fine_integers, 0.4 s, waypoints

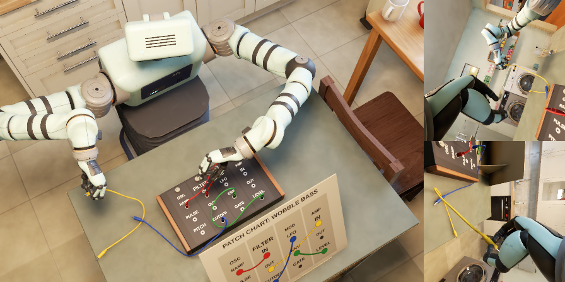R 435 -375 216, 17 -60 -79, 96 27 0, 0, tips 16 29 91, 16 46 92, 5 38 53. L 557 -71 236, 24 -59 -77, 32 80 -51, 12, tips 13 -22 105, 13 -57 105, 5 -36 63. Base. Camera 988 -278 1414, -40 21 -89, 49 87 -2
43510,-37450,21566,15476,20355,-5324,41,1599,2873,9065,1562,4579,9154,547,3771,5306,55691,-7061,23566,3426,26596,-8423,1199,1294,-2182,10474,1281,-5665,10511,545,-3617,6256,0,0,0

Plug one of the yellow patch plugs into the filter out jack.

43497,-37432,21571,15492,20380,-5307,18,1620,3544,8771,1670,4033,8839,548,3751,5331,55688,-7074,23568,3427,26595,-8422,1207,1259,-2128,10393,1236,-5740,10493,542,-3627,6275,6,-49,-3
